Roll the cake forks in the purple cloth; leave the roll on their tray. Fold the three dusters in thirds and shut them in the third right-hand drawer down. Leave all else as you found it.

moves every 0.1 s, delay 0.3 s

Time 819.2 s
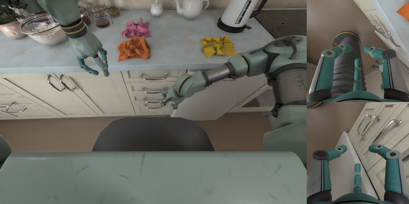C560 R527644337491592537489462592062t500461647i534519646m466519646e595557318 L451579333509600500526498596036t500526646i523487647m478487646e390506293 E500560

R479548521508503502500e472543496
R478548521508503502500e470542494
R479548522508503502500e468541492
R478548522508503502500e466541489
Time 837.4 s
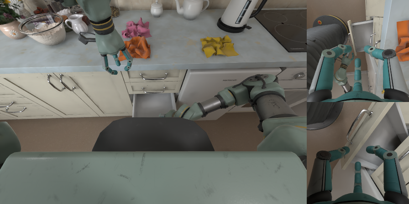C560 R529657313478594525483471594048t500468646i528516647m472516647e603575309 L471579337502600501451500587036t500526646i523487647m478487646e408502305 E500560

R534466512498493498500e527452490 L521498503499478501500
R534466512498493498500e527454486 L522498503500478501500
R534465512498494498500e530462479 L524498504500477500500
R534466512498493498500e530468475 L528498504500478500500
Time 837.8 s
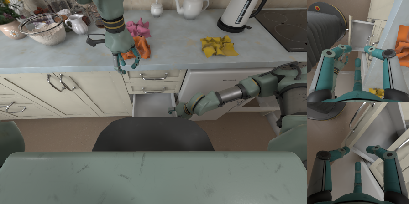C560 R541646317478595521475474593048t500468646i528516647m472516647e614559306 L478578338500600500430500571036t500526646i523487647m478487646e415502309 E500560

R534466512498493498500e526471475 L530499504500478500500
R534466512498493498500e524475473 L531499504500478500500
R533465512498493498500e522478473 L531499505500477500500
R532464512498493497500e519479475 L530499505500477500500
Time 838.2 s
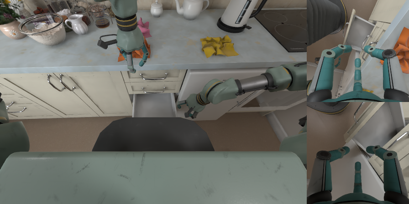C560 R551636321478596517468476592048t500468646i528516647m472516647e625546297 L487578340500600500415500552036t500526646i523487647m478487646e424501312 E500560

R528461513497493496500e511477483 L530499505500478500500
R524459514497492495500 L530499505501478500500
R521457514496492495500 L530499505501478500500
R520457514496492494500 L530499505501478499500
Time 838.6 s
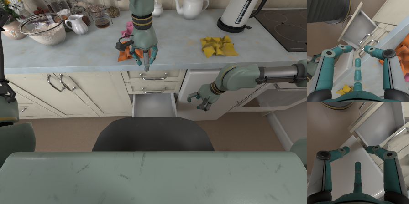C560 R563624325480597513460480589048t500468646i528516647m472516647e632538288 L497578342499600500404500527036t500526646i523487647m478487646e435502315 E500560

R521457514496492494500 L530498505500478499500
R521457514496492494500 L530498505500478499500
R521457514496492495500 L530498505500478500500
R520457514496492495500 L530499504500478500500
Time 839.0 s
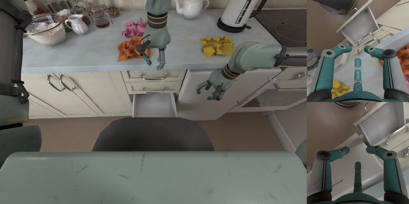C560 R571609331485599507450486586048t500468646i528516647m472516647e633530285 L508578344500600500400500501036t500526646i523487647m478487646e445503317 E500560

R519458516497493494500 L530499504500478500500
R516459519497493494500 L530499505500477500500
R513461524498493493500 L530499505501477500500
R509464528499492494500 L529499505501478500500
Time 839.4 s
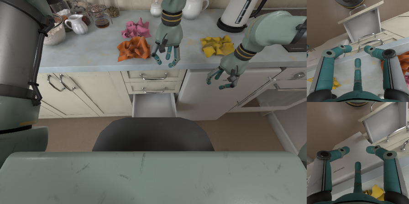C560 R579593337492600501441494580048t500468646i528516647m472516647e631522285 L520578347499600499404499471036t500526646i523487647m478487646e456505317 E500560

R506470527500493494500 L524499503501482499500
R504477521501495496500 L519499503500486499500
R501485512 L510499501500492499500
R500492504
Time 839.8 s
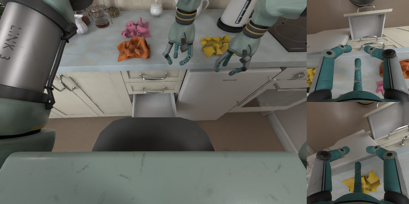C560 R583582346498600499434500575048t500468646i528516647m472516647e625515289 L530578349500600500415500448036t500526646i523487647m478487646e467507316 E500560

R499497500500500499500
L499498498
hold
hold
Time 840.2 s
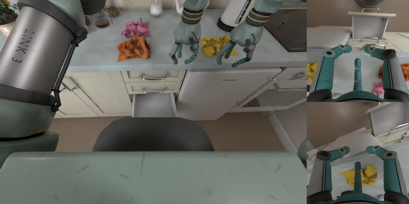C560 R583579348499600500433500574048t500468646i528516647m472516647e623514290 L532578349500600500417500444036t500526646i523487647m478487646e470508316 E500560

hold
L498499499
R498499498
hold
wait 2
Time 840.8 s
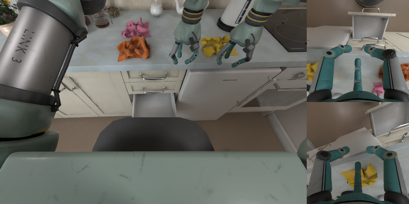C560 R583580348500600499433500574048t500468646i528516647m472516647e623513291 L532578349500600500417500444036t500526646i523487647m478487646e470508316 E500560

R499498499
R499493499e498494502 L498494499e504496499
R499485499e498486502 L498485499e504488499
R499475499e498477502 L499475499e504479499
R499469499e498473502 L499469498e503475500
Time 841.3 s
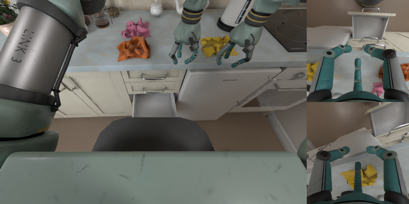C560 R583579348500600499433501574048t500468646i528516647m472516647e623514291 L532578349500600499417500444036t500526646i523487647m478487646e470508316 E500560

R499467499e498472502 L499468498e504474500
R499470499e498474502 L499471498e503476500
R499477499e499478503 L499477499e503480502
Re500487503 Le503489502
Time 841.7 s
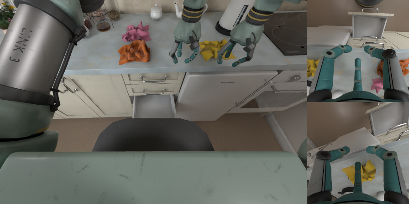C560 R583578348500600499433500574048t500468646i528516647m472516647e623513290 L532577349500600500417500444036t500526646i523487647m478487646e470508316 E500560

hold
L498500498
hold
hold
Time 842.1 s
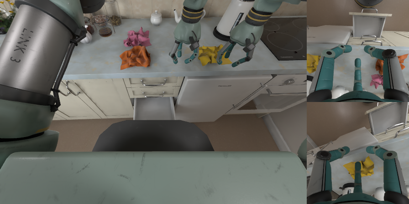C560 R583580348500600499433500574048t500468646i528516647m472516647e623513291 L532578349500600500417500444036t500526646i523487647m478487646e471508316 E500560

R498497498
hold
B505494501
B515483502
B526470504
